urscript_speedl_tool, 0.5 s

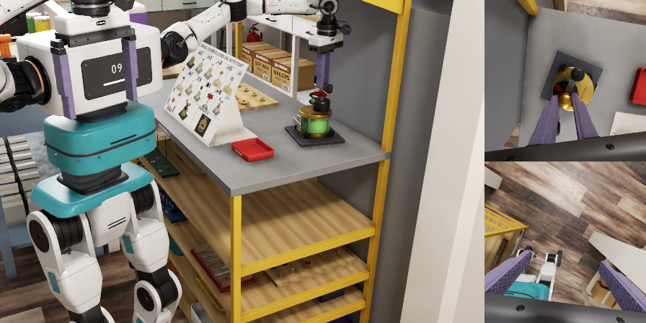R -263 337 977, 0 100 0, -67 0 -75, 128. L 275 537 1762, 0 100 0, -71 0 -71, 24. Base. Camera 727, 0 43 91, 100 -1 0

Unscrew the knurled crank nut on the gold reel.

speedl(in_tool([0.000, 0.000, 0.000, 0.00, 0.00, 0.00]), a=5) # right
rq_move(0) # right
speedl(in_tool([0.000, 0.000, 0.000, 0.00, 0.00, -0.61]), a=5) # left
rq_move(178) # left
set_base([0.000, 0.000, 0.000])
